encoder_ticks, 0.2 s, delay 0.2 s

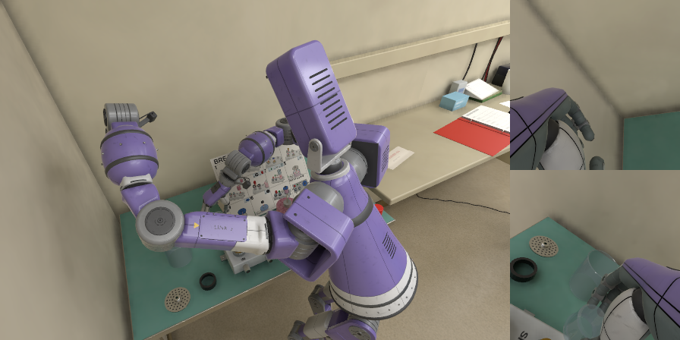R joints 103 22 -86 111 61 -62 37, 425 103 153, 0 0 -100, 54 84 0, 36, tips 15 21 124, 23 73 125, 6 72 125, -10 42 57. L joints 131 45 -75 75 78 -89 29, 599 263 422, 0 0 -100, -100 0 0, 12, tips 17 -28 106, 17 -66 108, 6 -43 74, -10 -41 66. Torso joints 470. Base. Camera -140 592 910, 48 -63 -61, -82 -57 -7
3215,2294,1066,3316,2748,1338,2464,36,15,21,124,23,73,125,6,72,125,-10,42,57,3537,2560,1192,2906,2932,1036,2376,12,17,-28,106,17,-66,108,6,-43,74,-10,-41,66,470,0,0,2048

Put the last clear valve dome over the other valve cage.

3210,2220,1051,3470,2648,1212,2692,21,16,33,122,23,67,124,6,68,124,-10,42,56,3537,2559,1192,2906,2932,1037,2376,12,17,-27,106,18,-66,108,6,-43,74,-10,-40,65,470,0,0,2048
